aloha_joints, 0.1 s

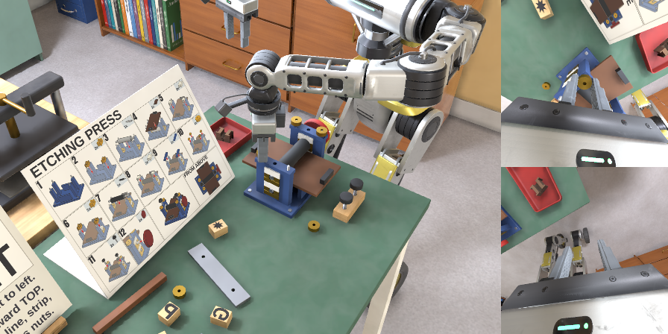R joints 132 66 -115 133 -68 89 -117, 304 -235 1042, 0 0 -100, 0 -100 0, 48. L joints 99 22 -100 81 -81 85 -161, 498 80 971, 0 0 -100, -64 -77 0, 24. Torso joints 407. Base. Camera 1111 743 1761, -48 -55 -68, -75 66 0
[1.726, 0.376, -1.739, 1.415, -1.412, 1.489, -2.818, 0.22, 2.310, 1.145, -2.015, 2.322, -1.195, 1.549, -2.034, 0.44, 0.407, 0.000, 0.000, 0.000]

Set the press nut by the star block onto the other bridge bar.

[1.728, 0.372, -1.745, 1.410, -1.408, 1.484, -2.611, 0.36, 2.310, 1.144, -2.015, 2.321, -1.195, 1.549, -2.034, 0.44, 0.407, 0.000, 0.000, 0.000]
